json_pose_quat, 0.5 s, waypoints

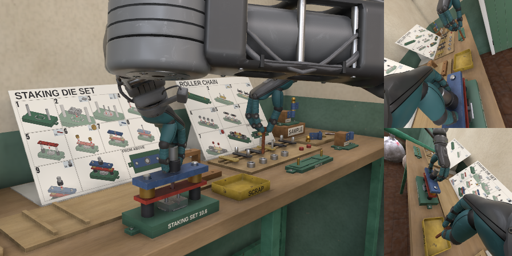R 497 25 176, 0 -1 -100, 56 83 -1, 5, tips 15 37 124, 21 56 125, 3 59 125, -12 52 122. L 514 298 125, 0 1 -100, -54 84 1, 45, tips 15 -17 124, 21 -77 126, 4 -77 125, -13 -77 122. Base. Camera -165 759 354, 78 -60 -18, -61 -80 0
{"right": {"position": [0.497, 0.025, 0.176], "rotation": [0.001, -0.292, -0.957, 0.003], "gripper": 0.005, "thumb": [0.015, 0.037, 0.124], "index": [0.021, 0.056, 0.125], "middle": [0.003, 0.059, 0.125], "ring": [-0.012, 0.052, 0.122]}, "left": {"position": [0.514, 0.298, 0.125], "rotation": [0.002, -0.280, 0.960, 0.003], "gripper": 0.045, "thumb": [0.015, -0.017, 0.124], "index": [0.021, -0.077, 0.126], "middle": [0.004, -0.077, 0.125], "ring": [-0.013, -0.077, 0.122]}, "base": [0.000, 0.000, 0.000]}

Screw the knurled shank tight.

{"right": {"gripper": 0.000, "thumb": [0.015, 0.049, 0.119], "index": [0.020, 0.052, 0.124], "middle": [0.004, 0.050, 0.121], "ring": [-0.012, 0.053, 0.122]}, "left": {"position": [0.514, 0.295, 0.124], "rotation": [0.002, -0.600, 0.800, 0.000], "middle": [0.004, -0.076, 0.125], "ring": [-0.013, -0.078, 0.122]}}
